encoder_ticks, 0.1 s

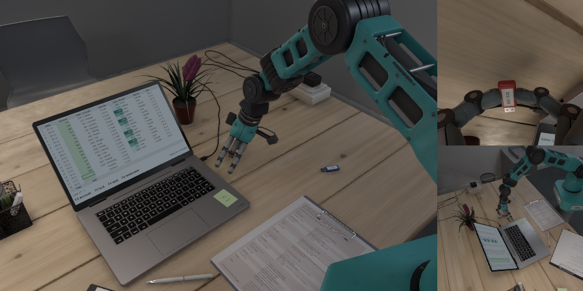R joints -10 63 82 -12 23 -125, 609 165 23, 16 23 -96, -78 63 2, 11, tips 0 -16 108, 19 87 107, 0 10 110, -19 88 107. Camera -127 442 676, 74 -23 -63, -29 -96 1
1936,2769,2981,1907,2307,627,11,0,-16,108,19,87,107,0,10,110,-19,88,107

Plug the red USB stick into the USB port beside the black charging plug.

1942,2790,2926,1865,2375,480,0,0,2,96,19,88,107,0,-15,88,-19,88,107
